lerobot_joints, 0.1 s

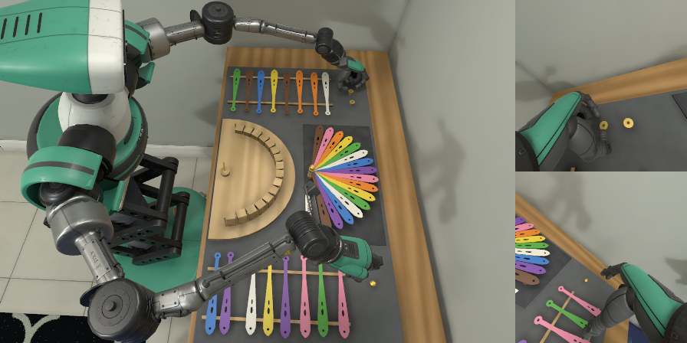R joints 110 58 -86 86 77 -68 28, 647 -311 984, -1 0 -100, 100 3 -1, 96, tips 15 -12 123, 23 106 124, 6 106 125, -10 40 66, -21 39 60. L joints 96 39 -93 47 82 -43 36, 757 352 827, 8 -21 -97, -94 -34 0, 15, tips 17 -26 106, 17 -68 108, 6 -44 74, -10 -40 66, -22 -39 60. Torso joints 178. Base. Camera 476 -571 1768, -3 52 -85, 100 4 -1
{"right_j1.pos": 110.3, "right_j2.pos": 58.2, "right_j3.pos": -86.5, "right_j4.pos": 85.8, "right_j5.pos": 76.9, "right_j6.pos": -68.1, "right_j7.pos": 28.0, "right_grip.pos": 100, "right_thumb_x.pos": 15.1, "right_thumb_y.pos": -12.3, "right_thumb_z.pos": 123.0, "right_index_x.pos": 23.3, "right_index_y.pos": 105.6, "right_index_z.pos": 124.3, "right_middle_x.pos": 6.1, "right_middle_y.pos": 106.3, "right_middle_z.pos": 125.3, "right_ring_x.pos": -9.7, "right_ring_y.pos": 40.3, "right_ring_z.pos": 66.3, "right_little_x.pos": -21.1, "right_little_y.pos": 38.9, "right_little_z.pos": 60.0, "left_j1.pos": 95.7, "left_j2.pos": 39.5, "left_j3.pos": -92.9, "left_j4.pos": 46.7, "left_j5.pos": 81.8, "left_j6.pos": -43.2, "left_j7.pos": 35.9, "left_grip.pos": 15, "left_thumb_x.pos": 16.8, "left_thumb_y.pos": -26.1, "left_thumb_z.pos": 106.3, "left_index_x.pos": 17.3, "left_index_y.pos": -68.0, "left_index_z.pos": 107.7, "left_middle_x.pos": 6.4, "left_middle_y.pos": -43.5, "left_middle_z.pos": 74.4, "left_ring_x.pos": -9.8, "left_ring_y.pos": -40.1, "left_ring_z.pos": 66.2, "left_little_x.pos": -21.7, "left_little_y.pos": -38.8, "left_little_z.pos": 59.8, "t1.pos": 177.8, "forward.pos": 0.0, "left.pos": 0.0, "turn_left.pos": 0.0}

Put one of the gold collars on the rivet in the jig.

{"right_j1.pos": 110.3, "right_j2.pos": 58.2, "right_j3.pos": -86.5, "right_j4.pos": 85.8, "right_j5.pos": 76.9, "right_j6.pos": -68.1, "right_j7.pos": 28.0, "right_grip.pos": 100, "right_thumb_x.pos": 14.9, "right_thumb_y.pos": -12.0, "right_thumb_z.pos": 123.1, "right_index_x.pos": 23.1, "right_index_y.pos": 105.6, "right_index_z.pos": 124.3, "right_middle_x.pos": 5.9, "right_middle_y.pos": 106.3, "right_middle_z.pos": 125.3, "right_ring_x.pos": -9.8, "right_ring_y.pos": 40.3, "right_ring_z.pos": 66.2, "right_little_x.pos": -20.9, "right_little_y.pos": 39.0, "right_little_z.pos": 60.1, "left_j1.pos": 94.7, "left_j2.pos": 39.0, "left_j3.pos": -92.6, "left_j4.pos": 45.7, "left_j5.pos": 81.8, "left_j6.pos": -42.3, "left_j7.pos": 35.5, "left_grip.pos": 15, "left_thumb_x.pos": 16.8, "left_thumb_y.pos": -25.6, "left_thumb_z.pos": 106.3, "left_index_x.pos": 17.3, "left_index_y.pos": -67.5, "left_index_z.pos": 107.6, "left_middle_x.pos": 6.4, "left_middle_y.pos": -43.9, "left_middle_z.pos": 74.4, "left_ring_x.pos": -10.2, "left_ring_y.pos": -40.1, "left_ring_z.pos": 66.4, "left_little_x.pos": -21.2, "left_little_y.pos": -38.8, "left_little_z.pos": 59.1, "t1.pos": 177.8, "forward.pos": 0.0, "left.pos": 0.0, "turn_left.pos": 0.0}
